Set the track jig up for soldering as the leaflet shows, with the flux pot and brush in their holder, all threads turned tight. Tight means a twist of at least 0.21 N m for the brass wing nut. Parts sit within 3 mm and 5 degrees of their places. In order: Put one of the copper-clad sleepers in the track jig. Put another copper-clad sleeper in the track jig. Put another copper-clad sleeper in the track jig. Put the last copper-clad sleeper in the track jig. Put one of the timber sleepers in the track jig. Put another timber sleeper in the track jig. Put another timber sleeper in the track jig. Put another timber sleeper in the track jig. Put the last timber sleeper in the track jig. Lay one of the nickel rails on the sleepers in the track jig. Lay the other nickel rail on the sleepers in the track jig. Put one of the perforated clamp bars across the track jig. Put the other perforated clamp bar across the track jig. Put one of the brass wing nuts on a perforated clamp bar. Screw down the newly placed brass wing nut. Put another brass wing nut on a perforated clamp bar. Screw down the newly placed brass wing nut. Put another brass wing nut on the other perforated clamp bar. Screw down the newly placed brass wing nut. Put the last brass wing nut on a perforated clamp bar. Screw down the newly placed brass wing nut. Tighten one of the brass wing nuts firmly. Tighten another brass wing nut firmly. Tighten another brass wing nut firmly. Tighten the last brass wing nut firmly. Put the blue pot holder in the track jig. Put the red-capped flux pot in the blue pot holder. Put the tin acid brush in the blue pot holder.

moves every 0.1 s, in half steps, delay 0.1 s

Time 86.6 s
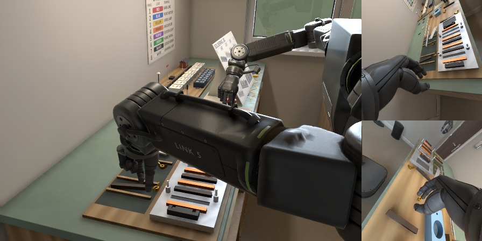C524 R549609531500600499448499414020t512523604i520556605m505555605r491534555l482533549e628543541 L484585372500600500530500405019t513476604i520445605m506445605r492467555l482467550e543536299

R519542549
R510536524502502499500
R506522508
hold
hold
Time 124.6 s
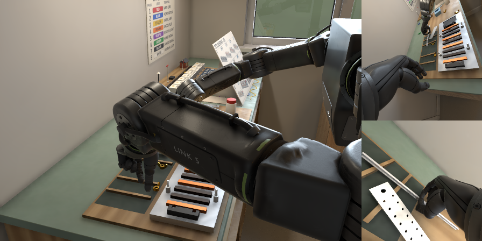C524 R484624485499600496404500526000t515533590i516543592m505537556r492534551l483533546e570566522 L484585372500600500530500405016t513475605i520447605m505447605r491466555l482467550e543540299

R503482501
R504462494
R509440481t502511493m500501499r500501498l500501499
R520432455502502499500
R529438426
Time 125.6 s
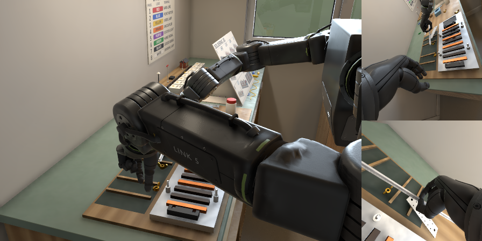C524 R492610465499600497404500528000t514532590i516543592m505538553r492535547l482535543e563559519 L484585372500600500530499405016t513475605i520447605m505447605r491466555l482467550e543540299

R551488380e424430426
R551490380e423424407
R551498380501502497500e426418395
R546510395e436430393
R538524416502502499500e452456403
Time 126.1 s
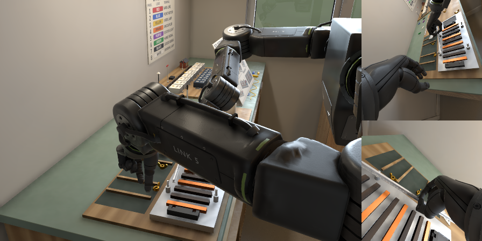C524 R503608437499600499404500529000t514532590i516543592m505538553r491536547l482535543e548544503 L484585372500600499530499405016t513475605i520447605m505447605r491466555l482467550e543540299

R526532445502502499500e469478424
R515532469e481488451
R508524488e491496474
Re495498485
Le499498498
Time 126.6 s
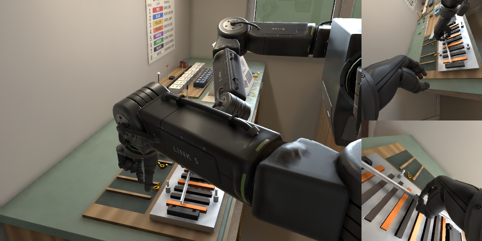C524 R507614428500600500405500530000t514532590i516543592m505538553r491536547l482535543e541538489 L484585372500600500530499405016t513475605i520447605m505447605r491466555l482467550e543540299

hold
hold
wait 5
Rt503512493i502489492r500501500
hold
R503500501500504500500
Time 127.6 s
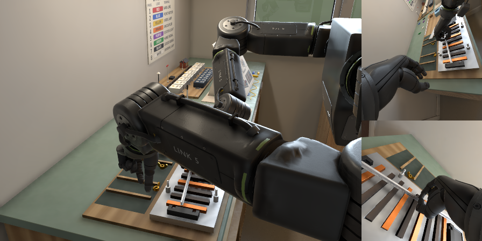C524 R507614427500600500405500530000t514533590i516543592m505538553r491536547l482535543e541538488 L484585372500600500530500405016t513475605i520447605m505447605r491466555l482467550e543540299

R503500503500508500500e496490486
R503500501500512500500e495488485
R501500502500514500500e495484483
R501502502498516501500e495484478
R501500502498514501500
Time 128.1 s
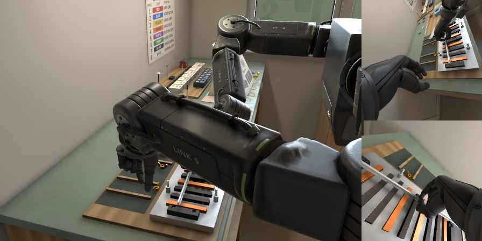C524 R507615428500600500406500535000t514533590i516543592m505538553r491536547l482536543e540536486 L484585372500600500530500405016t513475605i520447605m505447605r491466555l482467550e543540299

R503504501500510500500e496486480
R503506501500506500500e497488482
R501506502e497492488
R499506503500500500500e499494492
R499504503500498500500e500498500
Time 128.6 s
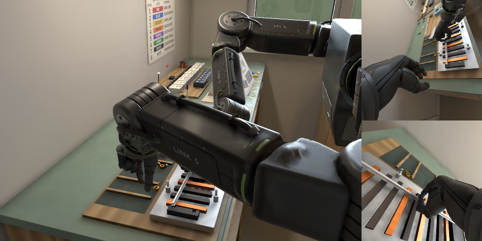C524 R506616428500600499409500542000t514533590i516543592m505538553r491536547l482536543e539533482 L484585372500600500530500405016t513475605i520447605m505447605r491466555l482467550e543540299

R499504503
R501502502
R503504501500502500500
R504504500
R506504499
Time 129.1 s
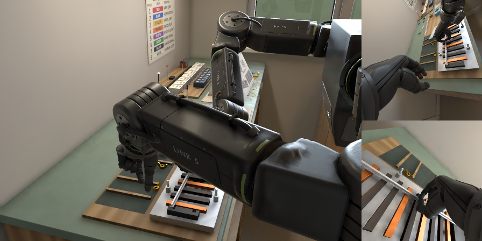C524 R506617428500600500409500542000t514533590i516543592m505538553r491536547l482536543e539534482 L484585372500600500530500405016t513475605i520447605m505447605r491466555l482467550e543540299

R506502499501500502500
R506502499503498501500
R504502500
R503502501504500498500
R501502502
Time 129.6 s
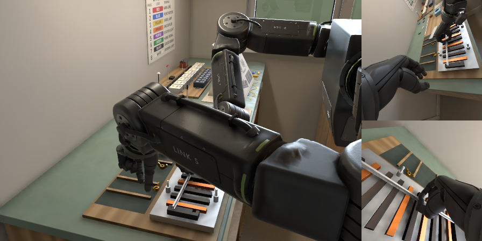C524 R506618428500600500409500542000t514533590i516543592m505538553r491536547l482536543e539534481 L484585372500600500530500405016t513475605i520447605m505447605r491466555l482467550e543540299

hold
hold
hold
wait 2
Rt504511494i502490493
Rt502505497i501495497
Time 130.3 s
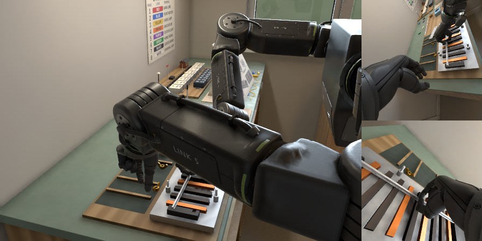C524 R506619428501600502409500542000t514533590i516543592m505538553r491536547l482536543e539535481 L484585372500600500530500405016t513475605i520447605m505447605r491466555l482467550e543540299

Rt500499500i500501500
hold
Rt500498500i500502500
Rt500497500i500503500
Rt500496500i499504500
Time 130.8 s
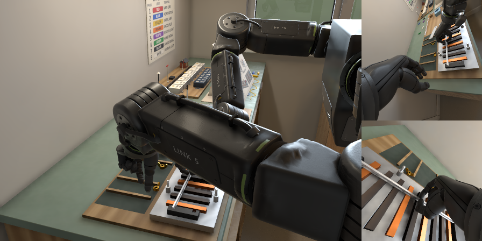C524 R506619428501600502409500542000t514531590i516545592m505538553r491536547l482536543e539535481 L484585372500600500530500405016t513475605i520447605m505447605r491466555l482467550e543540299

Rt500494500i499507500m500499504r500498502l500498502
Rt500497500m500499506r500499502l500499502
Rt501500500m500499506r500498505l500499503
Rm500500505
Rt500501500l501498503
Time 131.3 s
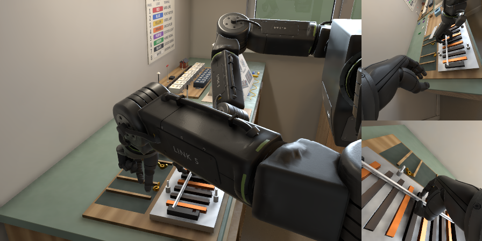C524 R506619428501600502409500542005t514526590i515552592m505536559r491535550l481534545e539535481 L484585372500600500530500405016t513475605i520447605m505447605r491466555l482467550e543540299

Rm500500502r500500502l501499503
Rl501499503
Rr500500502
hold
Rr500500502l500500501
R503494501
R503476503e502470499
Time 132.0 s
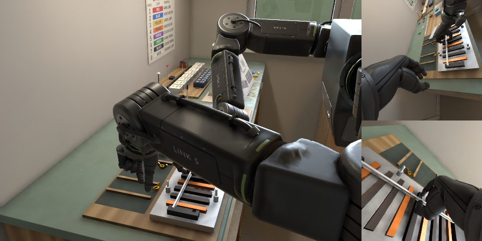C524 R506619428501600502409500542005t514527590i515552592m505536562r491534555l482532550e539535481 L484585372500600500530500405016t513475605i520447605m505447605r491466555l482467550e543540299

R501458513t500499501i499501500e506456508
R496446541e515444535
R489448575500498500500t500499500
R484464603498496501500
R480480620
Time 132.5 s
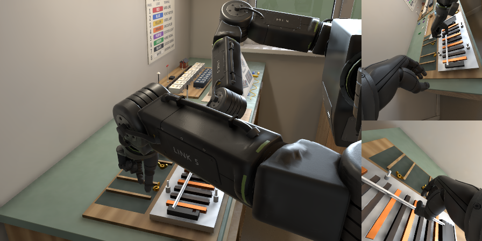C524 R505611433500600502409500542006t514526591i515553592m506536562r491534556l482532550e541527486 L484585372500600500530500405016t513475605i520447605m505447605r491466555l482467550e543540299

R479494629500496500500e547484598
R478500631500496500500e550486591
R480502631500496500500e556506594
R480504631500496500500e565524600
R479504633500496500500e571538598
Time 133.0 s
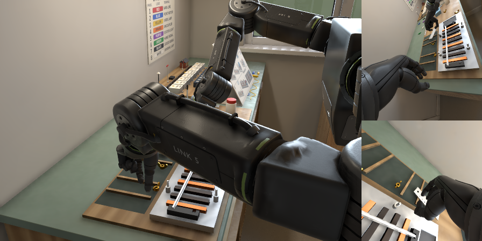C524 R500609461500600501408500538006t514526590i515553592m506536562r491534556l482532550e551523506 L484585372500600500530500405016t513475605i520447605m505447605r491466555l482467550e543540299

R479504633500496500500e573538588
R477504634501496502500e573538578
R479504633501496502500
R479504633
R479504633500496500500e556526543
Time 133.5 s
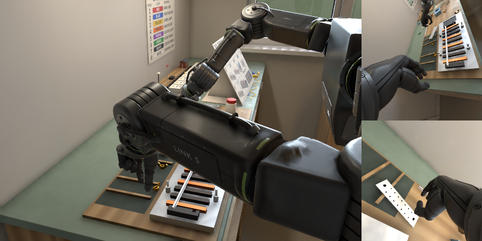C524 R495610488500600500406500535006t514526590i515553592m506536562r491534556l482532550e565530524 L484585372500600500530500405016t513475605i520447605m505447605r491466555l482467550e543540299

R478504631
R478506631500496500500 L503498501
R478510631499496503500
R481520623e522530515
R485532600501498502500
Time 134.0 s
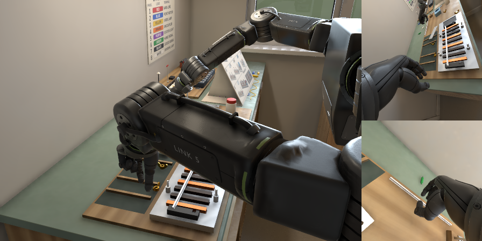C524 R490612516501600500406501533006t514526590i515553592m506536562r491534556l482532550e575534531 L484585372500600500530500405016t513475605i520447605m505447605r491466555l482467550e543540299

R491540574501498502500
R494538542
R499530518
hold
R503508501
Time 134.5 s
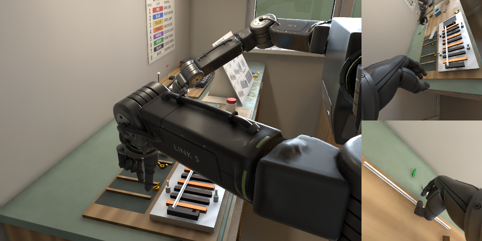C524 R488619528500600500405500532006t514526590i515553592m506536562r491534556l482532550e576540532 L484585372500600499530499405016t513475605i520447605m505447605r491466555l482467550e543539299

R502502499
hold
hold
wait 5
R503504497
R503512497
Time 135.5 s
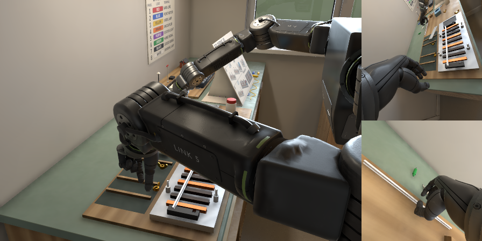C524 R487620528500600500405500532006t514526590i515553592m506536562r491534556l482532550e576541532 L484585372500600500530499405016t513475605i520447605m505447605r491466555l482467550e543539299

R503524497
R503530497
R502526499
R502518499
hold
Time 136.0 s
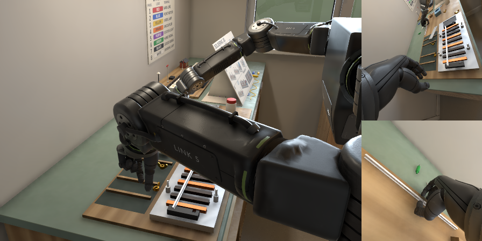C524 R487625527500600500405500532006t514526590i515553592m506536562r491534556l482532550e575543531 L484585372500600499530499405016t513475605i520447605m505447605r491466555l482467550e543539299

hold
hold
Rt500503500i500497500
Rt500505500i501495500
Ri501495500
Ri501494500
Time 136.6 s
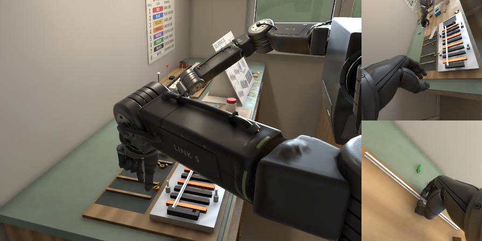C524 R488626527500600500405500532001t514529590i515550592m506536562r491534556l482532550e574544531 L484585372500600500530499405016t513475605i520447605m505447605r491466555l482467550e543539299

Rt500502500i500495500
Rt500502500i500500499
Rt500499500i500499499
Rt501503498i501494497r500500499l500500499
Rt501508495i502490495m500500497r500500497l501500498
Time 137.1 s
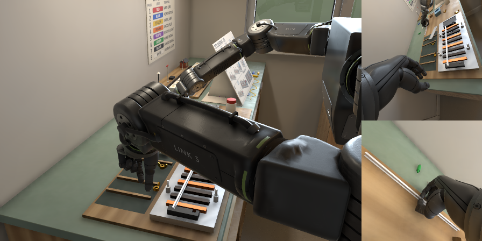C524 R488626527500600500405500532000t514531591i516546592m506536562r491534556l482532550e574544531 L484585372500600500530499405016t513475605i520447605m505447605r491466555l482467550e543539299

Rt502511493i503488493
Rm500500497l501500498
Rt501511494m500500497r500500498l501500498
Rr500500498
Ri502489493m500500497r500500498l500500498
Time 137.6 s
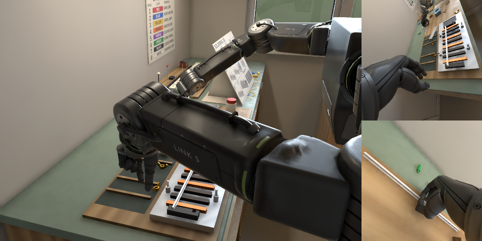C524 R488626527500600500405500532000t515532590i516543591m506536557r491534552l483533547e574544531 L484585372500600500530499405016t513475605i520447605m505447605r491466555l482467550e543539299

Rr500500498l500500498
hold
Rm500500498r500500498l500501498
R502492499
R502480499
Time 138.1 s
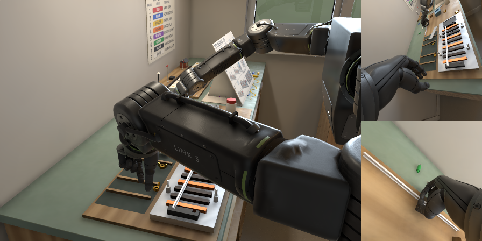C524 R488626527500600500405500532000t515532590i517543591m506536554r492534549l482533544e574544531 L484585372500600500530499405016t513475605i520447605m505447605r491466555l482467550e543539299

R502454499t502511494m500501499r500501499l500501499
R502424499
R502390499e519444509
R504362498e524430511
R508350483i502489492r500501499l500501499
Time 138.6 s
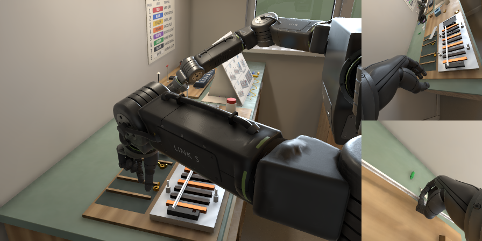C524 R487613527500600500405500532000t514532589i517543591m506537553r492534548l482534543e577539533 L484585372500600499530499405016t513475605i520447605m505447605r491466555l482467550e543540299

R515354454
R527388416
R538436381e502462495
R545482356e481476486
R548510344
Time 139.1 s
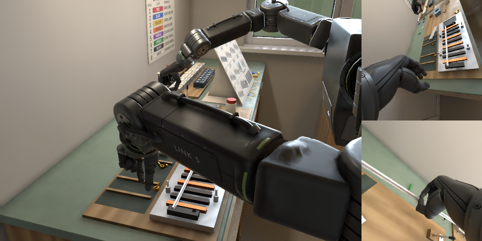C524 R491590516499600500405499532000t514532590i516543591m506537553r492535547l482535542e582527534 L484585372500600500530499405016t513475605i520447605m505447605r491466555l482467550e543540299

R548524340499498498500
R550530339
R550532339e426504456
R550532339e413508440
R550532339e404504424
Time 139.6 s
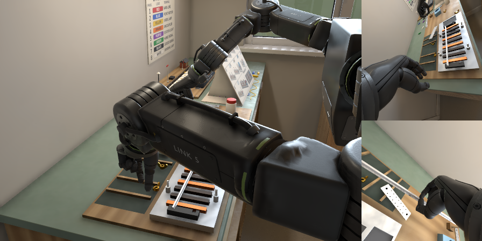C524 R501595480500600500405500531000t514532590i516543592m506537553r492535547l482535542e573526529 L484585372500600499530499405016t513475605i520447605m505447605r491466555l482467550e543540299

R550530339e398480400
R550530339e395462373
R551530341500498500500e399448347
R551534345e410462338
R549540352e425490341
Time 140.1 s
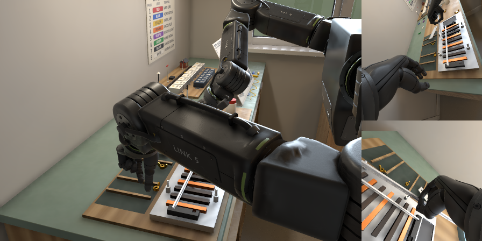C524 R511601447500600500405500531000t514532590i516543592m506537553r492535547l482535542e552521507 L484585372500600499530499405016t513475605i520447605m505447605r491466555l482467550e543540299

R543548372e442512362
R534556402e458542392
R523552438e472556436
R513542468e484558479
R508526488e493544499
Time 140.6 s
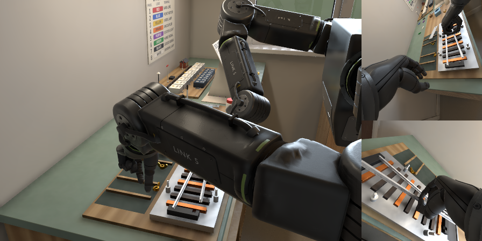C524 R518612424500600501405500531000t514532590i516543592m506537553r492535547l482535542e540524480 L484585372500600500530500405016t513475605i520447605m505447605r491466555l482467550e542540299

hold
hold
hold
hold
hold
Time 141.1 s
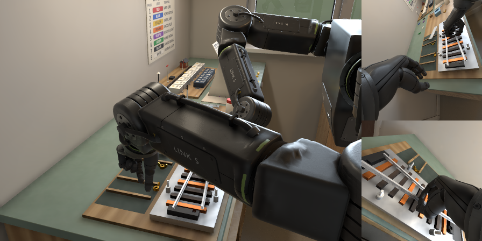C524 R518614423500600500405500530000t514532590i516543592m506537553r492535547l482535542e539530480 L484585372500600500530500405016t513475605i520447605m505447605r491466555l482467550e543540299

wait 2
Rt503510495i503489491r500501500
hold
R501500502500502500500
R501502502498508501500
R501502502498516501500
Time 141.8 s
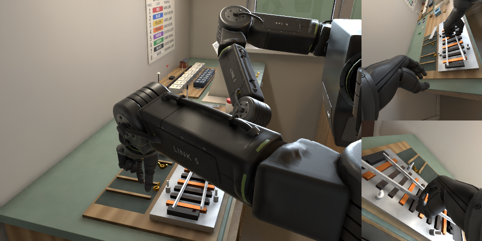C524 R518614424500600500405500531000t514532590i516543592m506537553r492536547l482535542e539530480 L484585372500600500530500405016t513475605i520447605m505447605r491466555l482467550e543540299

R501502502498520501500
R500504500500518500500e496504486
R501508502
R501508502
R501506502
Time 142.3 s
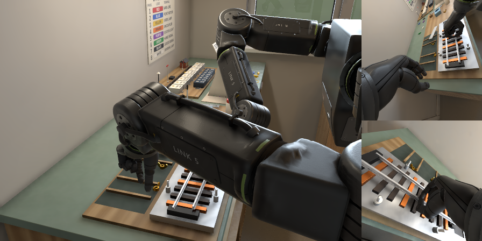C524 R518616424500600500409500541000t514532590i516543592m506537553r492536547l482535542e539531478 L484585372500600500530500405016t513475605i520447605m505447605r491466555l482467550e543540299

R501504502498498501500
R499504503
R501504502
R501504502500502500500
R503504501
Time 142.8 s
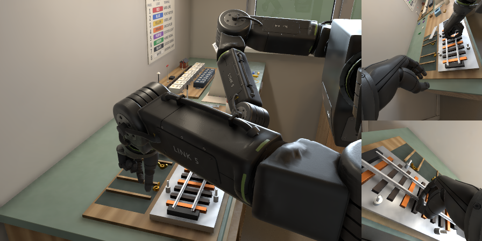C524 R517617424500600499409500540000t514532590i516543592m506537553r492536547l482535542e538532478 L484585372500600500530500405016t513475605i520447605m505447605r491466555l482467550e543540299

R504504500
R506504499503500501500
R506502499503498501500
R506502499
R503504501502500499500
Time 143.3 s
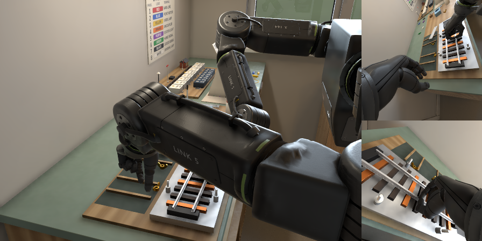C524 R517618424500600500409500541000t514532590i516543591m506537553r492536547l482535542e538533477 L484585372500600500530500405016t513475605i520447605m505447605r491466555l482467550e543540299

hold
R501504502
R503500501500498500500
hold
hold
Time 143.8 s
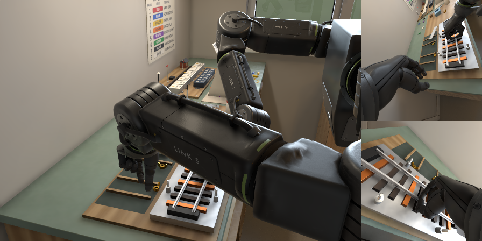C524 R518618424500600501409500541000t514532589i516543591m506537553r492536547l482535542e538533477 L484585372500600500530500405016t513475605i520447605m505447605r491466555l482467550e542540299

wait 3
R505500502
hold
R507500501
R507502501500498500500
R507502501t504510496
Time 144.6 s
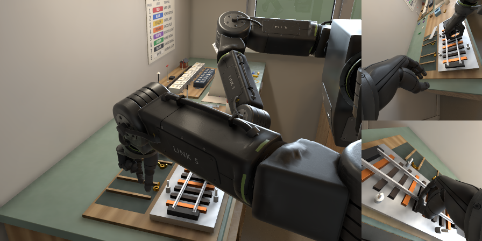C524 R518618424500600501408500540000t514532589i516543591m506537553r492536547l482535542e538533477 L484585372500600500530500405016t513475605i520447605m505447605r491466555l482467550e543540299

R507502501502498499500
R504504500
R501506502504500498500
hold
R503500501500500500500
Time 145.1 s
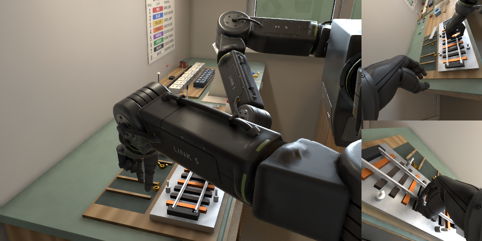C524 R518618424500600502408500539000t514532589i516543591m506537553r492536547l482535542e538533477 L484585372500600500530500405016t513475605i520447605m505447605r491466555l482467550e543540299

R504500500
hold
hold
hold
hold
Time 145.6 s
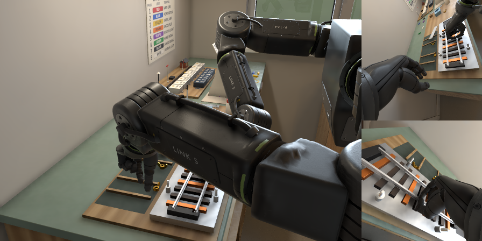C524 R518618424500600502408500539000t514532589i516543591m506537553r492536547l482535542e538533477 L484585372500600500530499405016t513475605i520447605m505447605r491466555l482467550e542540299

R503502501
R502504504500502500500
R498504505500504500500e499500494
R495504504
R495504504
R503498501500498500500
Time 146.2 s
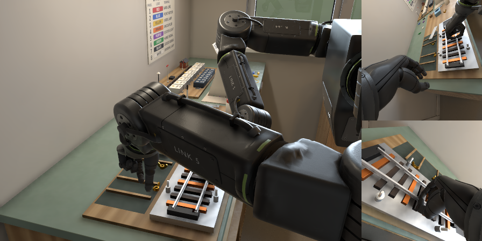C524 R518618424500600502408500540000t514532589i516543591m506537553r492536547l482535542e538533477 L484585372500600500530500405016t513475605i520447605m505447605r491466555l482467550e543540299

hold
hold
hold
hold
Ri503488490
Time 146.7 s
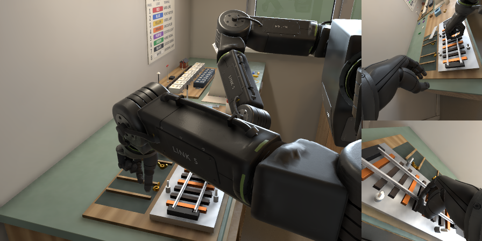C524 R518618424501600502408500539000t515532590i516543591m506537553r492536547l482535542e538532477 L484585372500600500530499405016t513475605i520447605m505447605r491466555l482467550e543540299

R503494501
R503486501
R503484501
R503486501
hold
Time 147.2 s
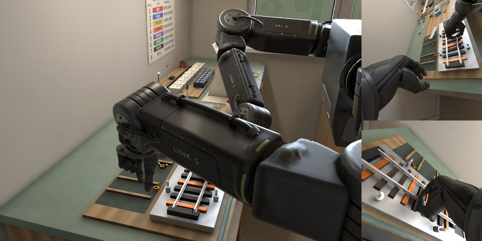C524 R518617424500600502408500539000t515532590i516543591m506537553r492536547l482535542e538532477 L484585372500600500530500405016t513475605i520447605m505447605r491466555l482467550e543540299

hold
hold
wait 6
R501498502500496500500
R499496503500492500500
R499500503500490500500
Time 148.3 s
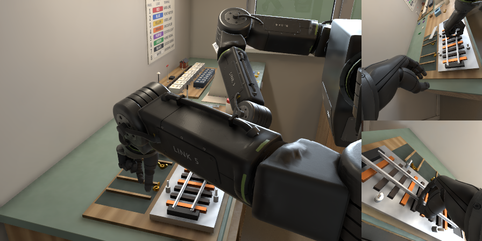C524 R518616424501600502408500538000t515532590i516543591m506537553r492536547l482535542e538531477 L484585372500600500530500405016t513475605i520447605m505447605r491466555l482467550e543540299

R501504502e501512506
R501506502500498500500
R499506503
R499504503501502502500t503509497
R499504503
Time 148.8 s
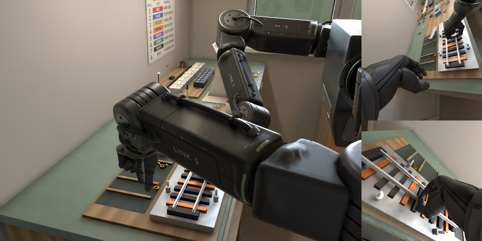C524 R518617424501600502406500535000t515532590i516543591m506537553r492536547l482535542e539532479 L484585372500600500530500405016t513475605i520447605m505447605r491466555l482467550e543540299

R501504502
R501504502500498500500
R503504501
R504504500498500501500
R506502499
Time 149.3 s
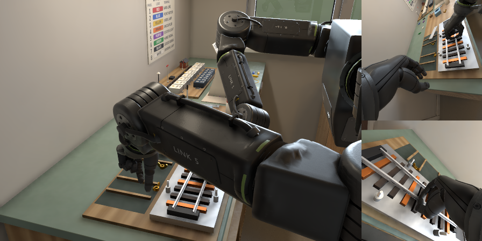C524 R517618424500600502406500535000t515532590i516543591m506537553r492536547l482535542e538533478 L484585372500600500530500405016t513475605i520447605m505447605r491466555l482467550e543540299

R506502499498502501500
R504504500
R503504501498500501500e501516506
R501502502
hold
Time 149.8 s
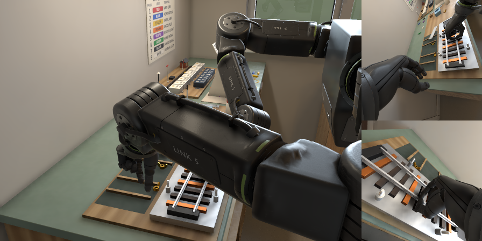C524 R518619424500600501407499536000t515532590i516543591m506537553r492536547l482535542e538534479 L484585372500600500530500405016t513475605i520447605m505447605r491466555l482467550e543540299

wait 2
Rt502505498i502493494
Rt500501500i500499500
Rt500499500i500501500
Rt500498500i500502500
Rt500497500i500503500
Rt500497500
